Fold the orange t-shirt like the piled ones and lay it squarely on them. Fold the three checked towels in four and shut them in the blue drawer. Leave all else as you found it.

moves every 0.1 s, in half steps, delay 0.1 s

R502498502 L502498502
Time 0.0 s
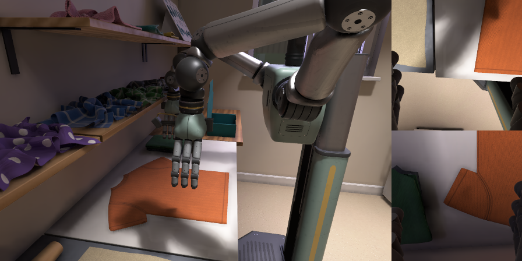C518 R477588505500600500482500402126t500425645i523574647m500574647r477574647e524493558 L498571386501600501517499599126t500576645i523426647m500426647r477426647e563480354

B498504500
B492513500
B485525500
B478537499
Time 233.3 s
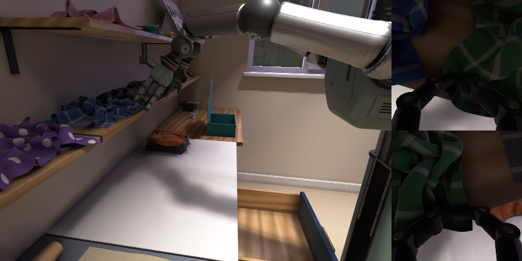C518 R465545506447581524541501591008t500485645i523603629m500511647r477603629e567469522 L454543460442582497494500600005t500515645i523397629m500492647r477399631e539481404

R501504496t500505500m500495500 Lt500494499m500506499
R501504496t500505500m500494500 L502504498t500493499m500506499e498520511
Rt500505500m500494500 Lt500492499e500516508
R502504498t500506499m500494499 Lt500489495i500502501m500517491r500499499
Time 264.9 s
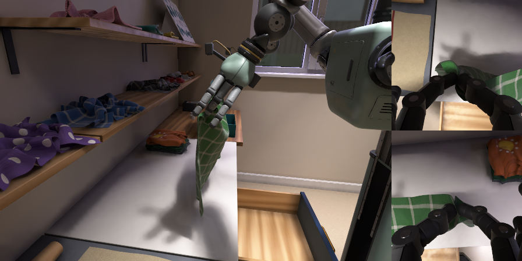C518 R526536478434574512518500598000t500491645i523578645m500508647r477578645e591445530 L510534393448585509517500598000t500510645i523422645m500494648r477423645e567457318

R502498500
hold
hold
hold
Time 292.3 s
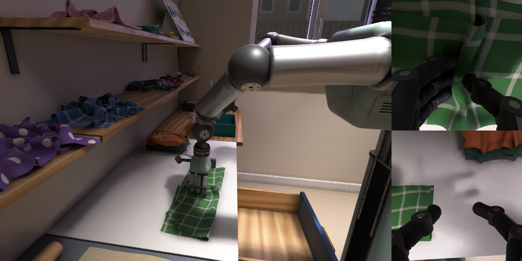C518 R522581514448585510518500598038t500472645i523602630m500527647r477603629e597488562 L506623439499600500522500598009t500516645i523493647m500489647r477488647e531509383

Lt500499500i500506500r500506500
Lt500499500r500506500
Lt500499500r500506500
Lt500499500r500506500
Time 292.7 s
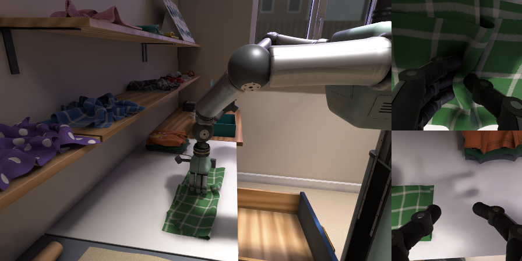C518 R522581514448585510518500598038t500472645i523602630m500527647r477603629e597488562 L506623439500600500522501598010t500517645i523497647m500489647r477493647e531509383

Lt500493498i500505498m500504499r500504498
Lt500480491i500511494m500510496r500510495
Lt500469483i500517491m500517493r500515492
Lt500469481i500516490m500518491r500516491
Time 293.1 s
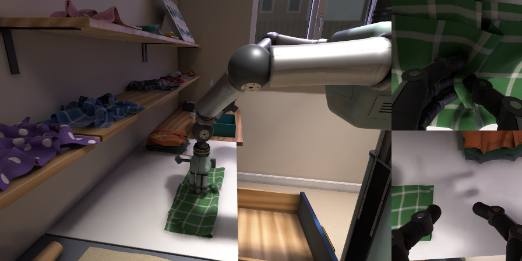C518 R522581514448585510518500598038t500472645i523602630m500527647r477603629e597488562 L506623439500600500522500598006t500514644i523502646m500490647r477497646e531509383

Lt500473484i500514492
Lt500474484r500512493
hold
hold
hold
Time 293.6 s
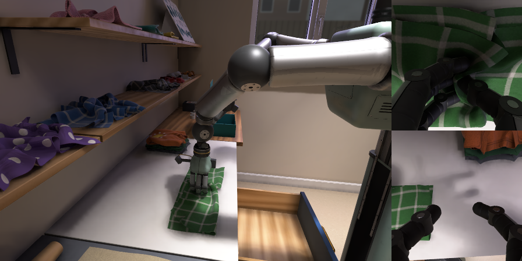C518 R522581514448585510518500598038t500472645i523602630m500527647r477603629e597488562 L506623439499600500522501598002t500510642i523505644m500490646r477501644e531509383

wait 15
L502496498
L502488498
L502480500
L502470500
L503464497
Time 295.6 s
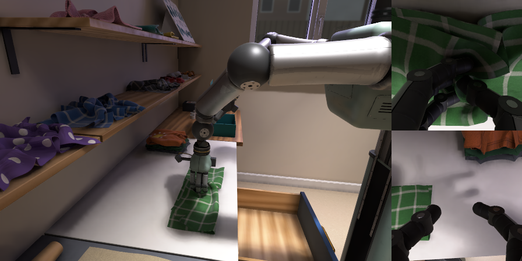C518 R522581514448585510518500598038t500472645i523602630m500527647r477603629e597488562 L506621439500600500522500598001t500508642i523509642m500489647r477501644e531508383

L503462497m500520491
L502462498i500506497r500507497
L502460498
L502462498i500504498r500503499
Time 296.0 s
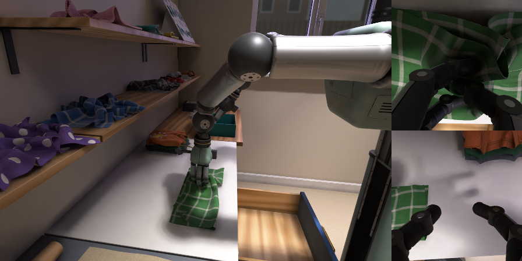C518 R522581514448585510518500598038t500472645i523602630m500527647r477603629e597488562 L507613439499600500522500598000t500505641i523513640m500488647r477510639e530503381

L502468498m500522491
L502474498
L502482498
L502490498t500480487
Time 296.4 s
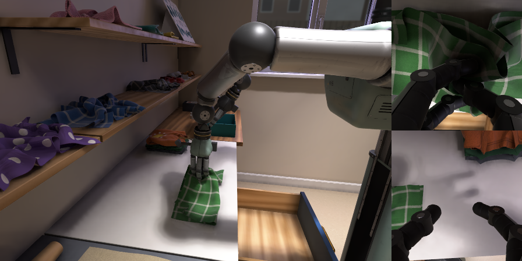C518 R522581514448585510518500598038t500472645i523602630m500527647r477603629e597488562 L507606439500600500522500598000t500504640i523513640m500488647r477511639e530498379

hold
Lt500480487r500502499
hold
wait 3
L502488500
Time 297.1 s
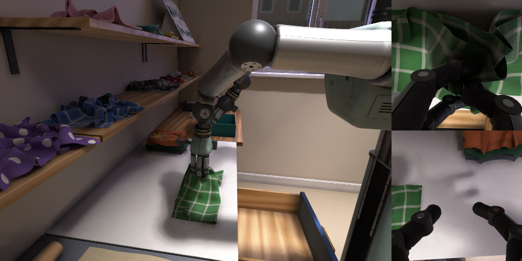C518 R522581514448585510518500598038t500472645i523602630m500527647r477603629e597488562 L507605439500600500522501598000t500503640i523514640m500487648r477512639e530498379

L502478500
R502498498 L502464498502500502500
L503456497t500480487
L503450497501500504500
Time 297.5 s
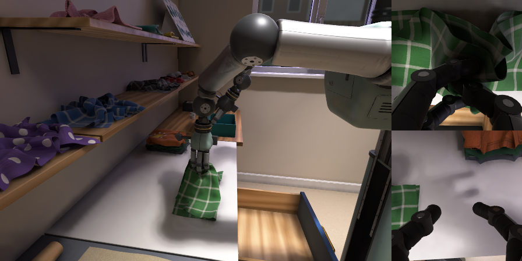C518 R522581514448585510518500598038t500472645i523602630m500527647r477603629e597488562 L507600439499600500522500598000t500503640i523514640m500487648r477512639e531495378

L503444497m500524490
L503442497500498502500
L503442497500498502500
L503446497501500504500m500525489r500501500
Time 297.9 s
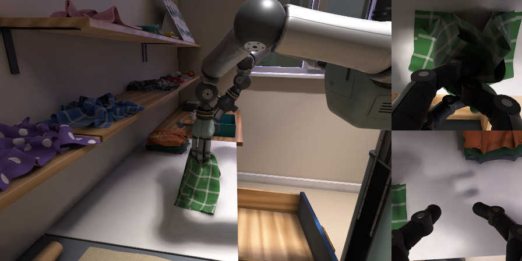C518 R522581514448585510518500598038t500472645i523602630m500527647r477603629e597488562 L507588439497600501521500598000t500501640i523514640m500486648r477512639e532488375

L505446497501500504500
L510442498r500502499
L516438499500498502500t500482487e511462494
L522440499501498504500i500502498e513460493
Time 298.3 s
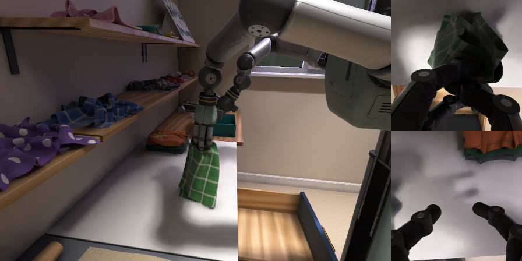C518 R522581514448585510518500598038t500472645i523602630m500527647r477603629e597488562 L508576439494600501521500598000t500501640i523514640m500486648r477513639e533481372

L527442500e516454497
L531454499500498502500r500501500e518452500
L537468500500498502500
L546480502t500483488
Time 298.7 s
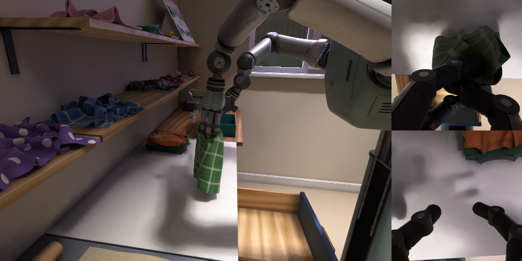C518 R522581514448585510518500598038t500472645i523602630m500527647r477603629e597488562 L514565440492600501520500598000t500500639i523515638m500486649r477514639e537470371

L552486505
L561492505502498498500t500484489
L571492507m500527488
L577492506
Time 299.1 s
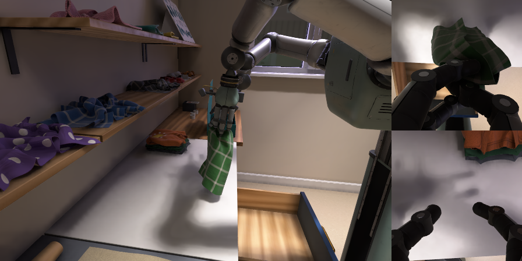C518 R522581514448585510518500598038t500472645i523602630m500527647r477603629e597488562 L526563441492600502519500598000t500497637i523515638m500485649r477514638e538468370

L577494508500500498500t500485491m500529488r500501500
L574496508t500483490m500531487
L573500506499498496500t500481489m500533487e503494522
L571504505499498496500m500533486e503496522
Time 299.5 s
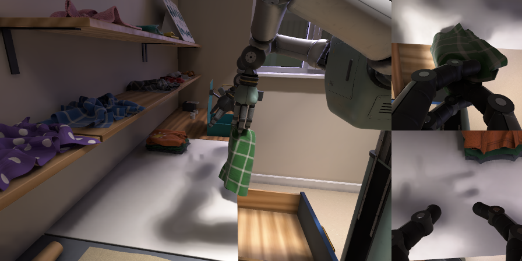C518 R522581514448585510518500598038t500472645i523602630m500527647r477603629e597488562 L542562443492600501518500598000t500498639i523516638m500484650r477515638e538467373

L571510505499500494500t500481487m500534485e499504525
L573520505501500494500t500481486
L571526505501500494500
L566530504499500494500
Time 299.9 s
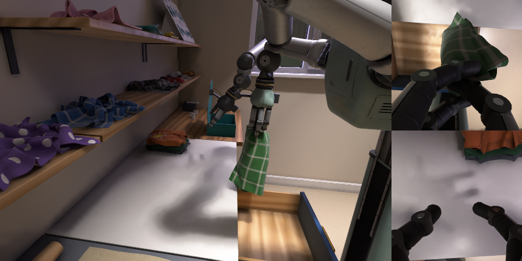C518 R522581514448585510518500598038t500472645i523602630m500527647r477603629e597488562 L558565445496600501517500598000t500497640i523516638m500483651r477515638e539467379

L560532503499500494500
L550534503
L541534501501500496500
L535534501
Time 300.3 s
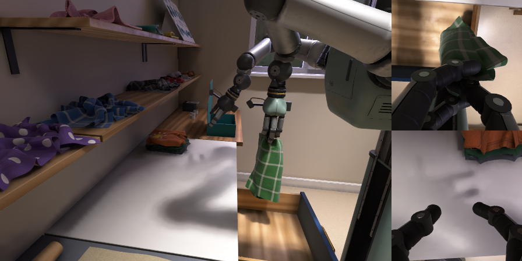C518 R522581514448585510518500598038t500472645i523602630m500527647r477603629e597488562 L569573447499600500518500598000t500496640i523516638m500483651r477515638e537472387

L531538499
L527540500t500482486
L525542501m500535484
L518540500
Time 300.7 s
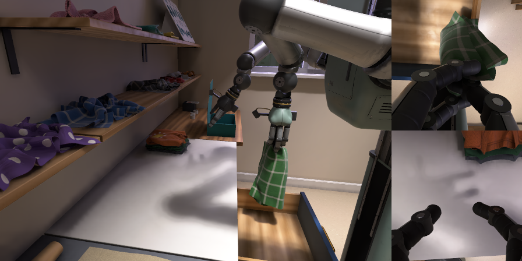C518 R522581514448585510518500598038t500472645i523602630m500527647r477603629e597488562 L575582447500600500518500598000t500497641i523516638m500483651r477515638e536478393

L512536499e500520518
L508530498
L503522497
L502512498
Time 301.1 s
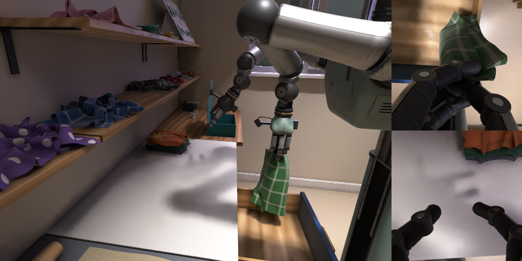C518 R522581514448585510518500598038t500472645i523602630m500527647r477603629e597488562 L578589448500600500518500598000t500496641i523516638m500483651r477515638e536483398

L502502498
hold
hold
hold
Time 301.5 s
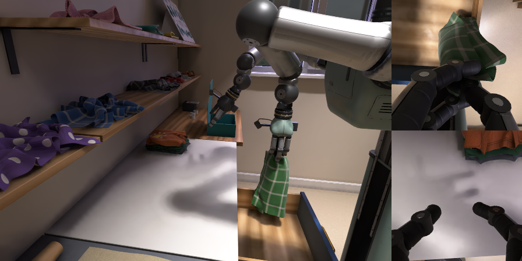C518 R522581514448585510518500598038t500472645i523602630m500527647r477603629e597488562 L578590448500600500518500598000t500495641i523516638m500483651r477515638e536485398

hold
hold
hold
hold
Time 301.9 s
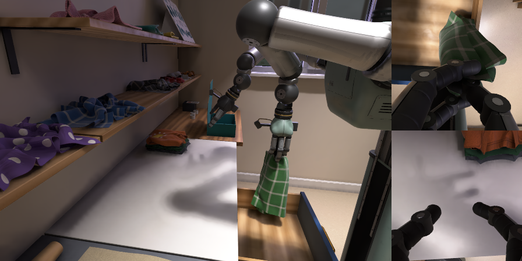C518 R522581514448585510518500598038t500472645i523602630m500527647r477603629e597488562 L578590448500600500518500598000t500496641i523516638m500483651r477515638e536485398

hold
hold
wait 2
L500502490
L500506480
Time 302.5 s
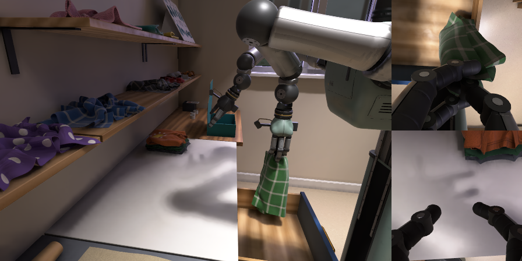C518 R522581514448585510518500598038t500472645i523602630m500527647r477603629e597488562 L577590447500600500518500598000t500496641i523516638m500483652r477515638e536485398

L498510472
L495512466
L493518459
L494522456
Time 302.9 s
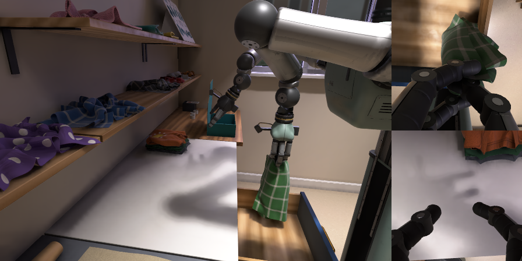C518 R522581514448585510518500598038t500472645i523602630m500527647r477603629e597488562 L576593441500600500518500598000t500496641i523516638m500483651r477515638e535486394

L495524458
L493526461
L494530464
L497532466
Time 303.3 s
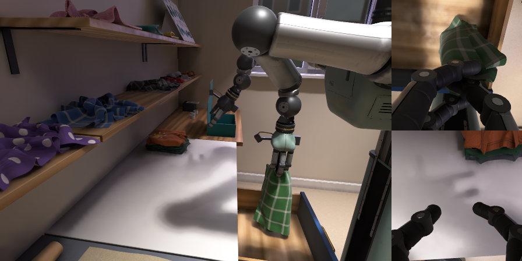C518 R522581514448585510518500598038t500472645i523602630m500527647r477603629e597488562 L575599433500600500518500598000t500496641i523516638m500483652r477515638e532490387

L497536466498500502500
L495536466
L495538468
L495538468
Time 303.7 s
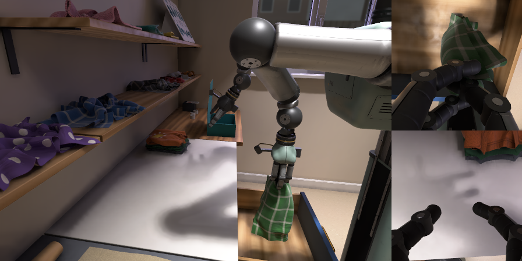C518 R522581514448585510518500598038t500472645i523602630m500527647r477603629e597488562 L574607426500600500518500598000t500495641i523516638m500483652r477515638e531496382

L495538468
L495540466
L495538468e498524472
L495536468e497524468
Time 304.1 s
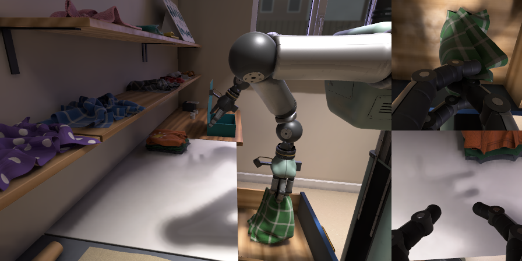C518 R522581514448585510518500598038t500472645i523602630m500527647r477603629e597488562 L572616419500600500518500598000t500496641i523516638m500483651r477515638e530504376

L497536468e501538457
L497538466e504552442
L495538466e508556435
L495536466e513552436
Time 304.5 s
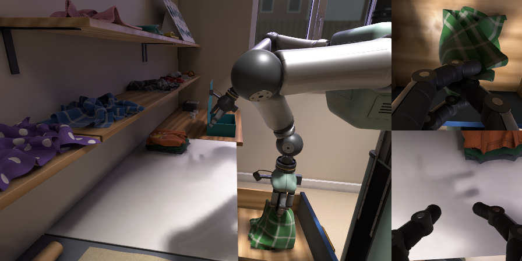C518 R522581514448585510518500598038t500472645i523602630m500527647r477603629e597488562 L571625412500600500518500598000t500496641i523516638m500483652r477515638e530512367

L495536468e517552437
L495536468e519546438
L495536468e521538446
L495536468e522532450
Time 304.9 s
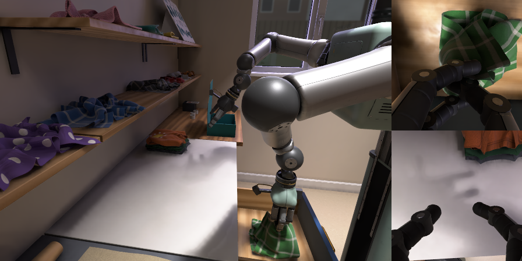C518 R522581514448585510518500598038t500472645i523602630m500527647r477603629e597488562 L570633405500600500518500598000t500496641i523516638m500483652r477515638e534523353

L495536468e527536447
L495536466e527530455
L495536468e520518463
L495536468498500502500e524526462
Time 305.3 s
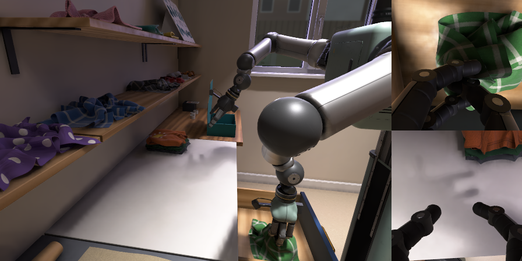C518 R522581513448585510518500598038t500472645i523602630m500527647r477603629e597488562 L569641399500600500518500598000t500496641i523516638m500483651r477515638e539530342

L497534470e528528459
L496530474e523520466
L496524480
L499516486
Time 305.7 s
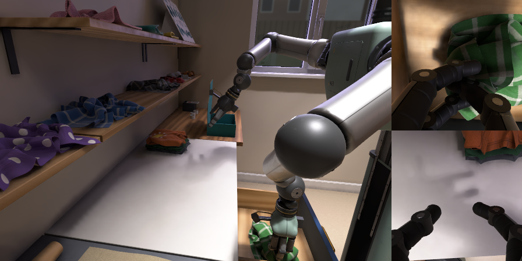C518 R522581513448585510518500598038t500472645i523602630m500527647r477603629e597488562 L567649393500600500518500598000t500496641i523516638m500483652r477515638e545535335

L500508492
hold
hold
hold
hold
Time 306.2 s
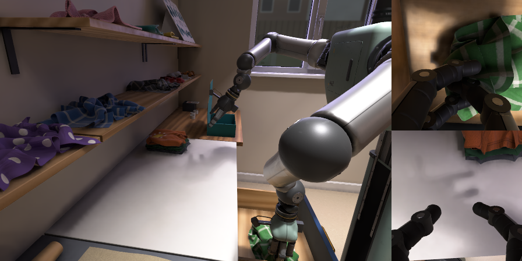C518 R522581513448585510518500598038t500472645i523602630m500527647r477603629e597488562 L567650391500600500518500598000t500496641i523516638m500483651r477515638e546536333

hold
L502500502
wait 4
Rt500504500m500496500 Lt500485488i500495502m500531486r500496501
R503498497t500505500m500495500 Lt500505499i500480507m500512493r500481506
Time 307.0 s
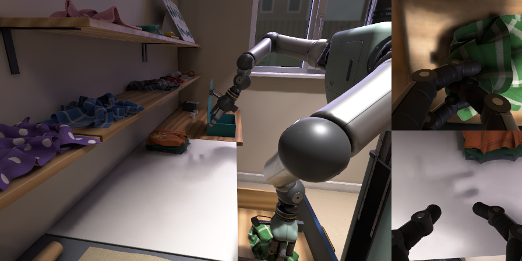C518 R522581513448585510518500598038t500472645i523602630m500527647r477603629e597488562 L567650392500600500518500598000t500495641i523516638m500483652r477515638e546536333

R505498497t500505500m500495500 Lt500527504i500460509m500492495r500461508
R505500497500498498500t500502500m500498500 L502498502t500537506i500459507m500483496r500460507
R507500494t500507498i500499501m500488497r500499501 Lt500548508i500500502m500513497r500500502
R510502492500498498500t500501500i500500499m500498500r500500499 Lt500536504i500523496m500525495r500523496
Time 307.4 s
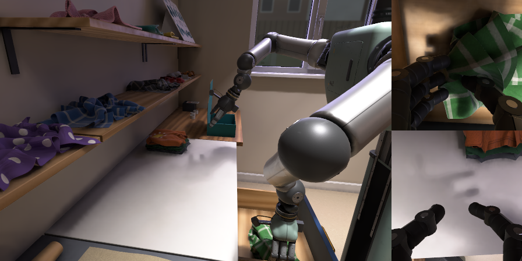C518 R522581513449585509517500599028t500477645i523602630m500522647r477602629e597488562 L568650392500600500518500598029t500522647i523479647m500475647r477480647e546536333

R512502489500496498500t500504499m500495499r500500499 Lt500498498i500535491m500538491r500534491
R513502487t500500501i500502498m500503501r500501499 L500498500t500481492i500520493m500522494r500520494
R513504485500498498500i500502498 Lt500487494i500506499m500508499r500506499
R515506482499498496500r500503498 Lt500500497i500496503m500498502r500496503
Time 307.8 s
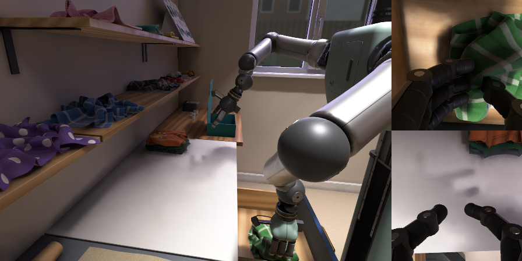C518 R525582511450586508515500599021t500479645i523600632m500518646r477600632e597488562 L567650392500600500518500598004t500530646i523510641m500508642r477511641e546536333

R515506482i500504496r500503497 L502498502t500509500i500494504m500496503r500494504
R517506482500498498500i500504496r500502498 Lt500510501i500494503m500496502r500494503
R518506480500496498500 L502496500t500509501m500496502
R518506480e485492489 Lt500507500i500497501r500497501
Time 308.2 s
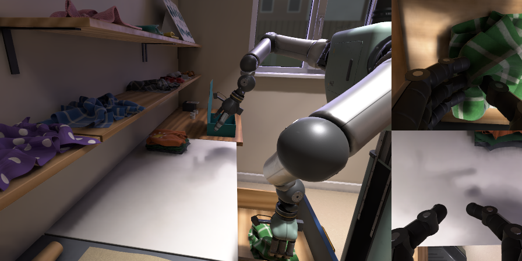C518 R528583507451587507514500599023t500479645i523599632m500519646r477602629e594488561 L567650392500600500518500598014t500537645i523504645m500504645r477505645e546536334

R518506478500498498500e481494486 Lt500484500i500476502m500476502r500476502
R518506478499498496500 L500498500t500486500i500479501m500479501r500479501
R520508477499496496500 L500496500t500491500i500476501m500476501r500476501
R522510477501496496500 L502494500t500502499i500480500m500480500r500480500
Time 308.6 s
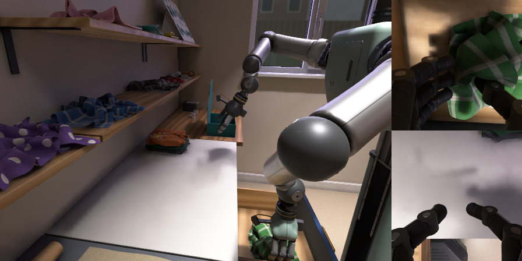C518 R531585502453588505512500599023t500479645i523599632m500519646r477602629e592487559 L567650392500600500518500598025t500529645i523486646m500486646r477486646e546536334

R523510473501496494500 L502490500t500506500i500484500m500484500r500484500
R523512466499494494500 L500486498
R526514461499494494500 L500482498
R530516459501494494500 L500478498t500502500
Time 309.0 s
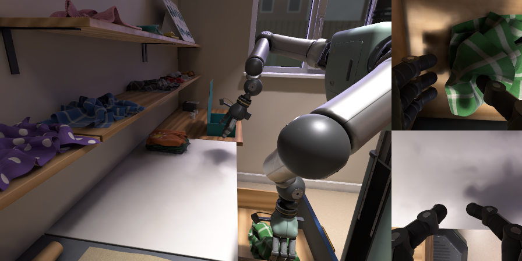C518 R536588496457590503508500600023t500479645i523599632m500519646r477602629e587488556 L567647392499600500518500598047t500533645i523468647m500468647r477468647e545535333

R529516457501494494500 L500476498
R531516454499494494500 L499474496
R533518454499494494500 L500472498
R532518452499494494500 L498470498
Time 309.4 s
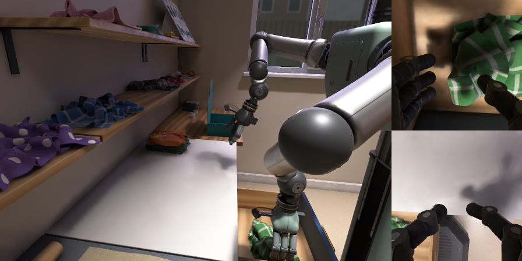C518 R542592486461592502503500600023t500479645i523599632m500519646r477602629e579489549 L567642392499600500518500598049t500534645i523467647m500467647r477467646e545532332

R532520450501494494500e454504451 L498470498
R532520452501496494500 L498472498
R534520451500496492500 L495472497
R534520451498494492500 L495472495500500502500
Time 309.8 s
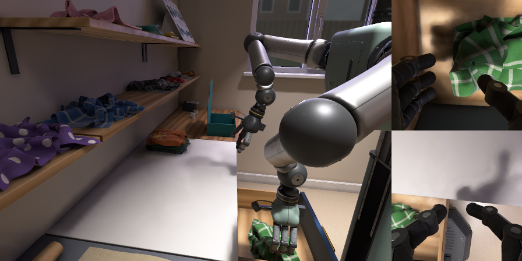C518 R549596476465594500500499600023t500479645i523599632m500519646r477602629e570490539 L566636391499600500518500598050t500535645i523467646m500467647r477467646e544528331

R538522449498494492500 L493470495501500506500
R539522446501494494500 L490470494501500506500
R539522444501494494500 L484468491501500504500
R540522440500494492500 L482468492501500504500
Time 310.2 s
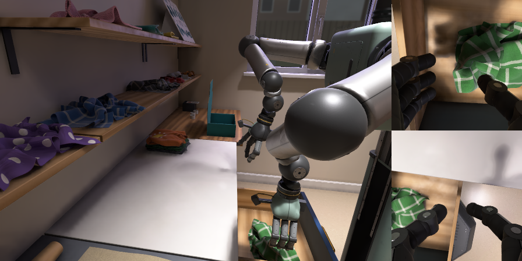C518 R557602464470595499495500600023t500479645i523599632m500519646r477602629e562494527 L564630390496600501518500598050t500535645i523467646m500467647r477467646e545524328

R542524442500494492500 L479466490501500506500e503468485
R543524443501494494500 L477466491501500506500
R539524446501494494500 L474466491501500506500
R538526449500494492500 L473466490501500506500
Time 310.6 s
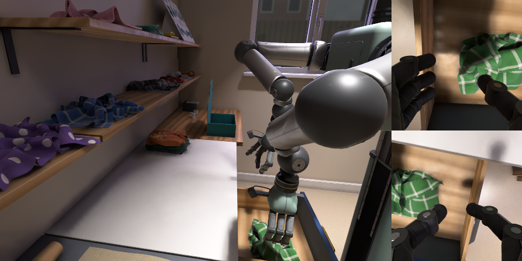C518 R566607452476597498491499600023t500479645i523599632m500519646r477602629e555500510 L558622387492600502518500598050t500535645i523467646m500467647r477467646e546518324

R538528451500494492500 L473464490499500506500
R537526453501494494500 L472464492499500504500
R532526460501494494500 L472462494501500504500
R528528467499494494500 L472462494501500506500
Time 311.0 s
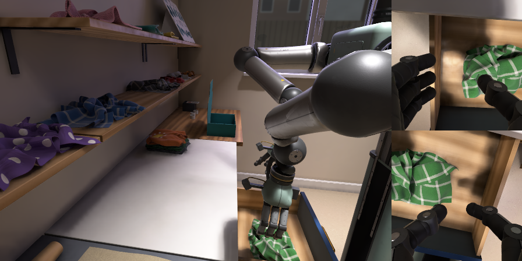C518 R574613441481598498486499599023t500479645i523599632m500519646r477602629e552507497 L552615385489599502518500598050t500535645i523467646m500467647r477467646e548512319

R527530472499494494500 L470462494502500508500
R525530476501496494500 L469460497502500508500
R523530476 L465458498500500508500
R520532479500498498500e503526475 L461458498499500506500
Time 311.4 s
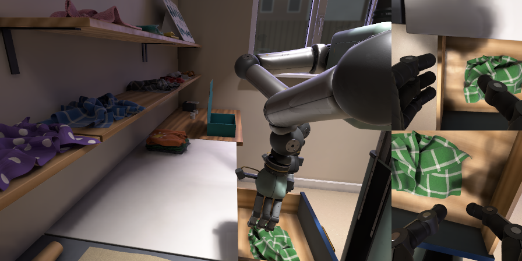C518 R579620435486599498483499598023t500479645i523599632m500519646r477602629e552514489 L545606383483599504518500598050t500535645i523467646m500467647r477467646e552507315

R518534482499498496500e504522479 L459458499502500508500
R517536486501496496500e504526483 L459458501502500508500
R512536491 L464464502500500508500
R509538494500498498500 L468468503499500506500
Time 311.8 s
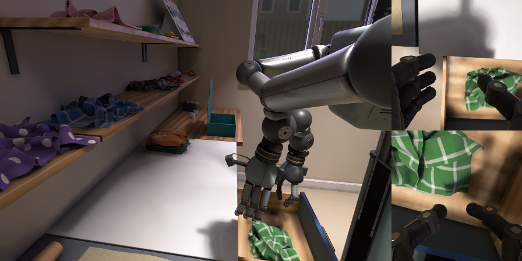C518 R583628431489599499480499598023t500479645i523599632m500519646r477602629e553520484 L535598383478597504518500598050t500535645i523467646m500467647r477467646e554502313

R505540497e511546512 L470470503501500506500
R504542499e514556519 L472474502501500506500
R504544501e516550515 L474478502501500506500
R502546502 L476478503501500506500
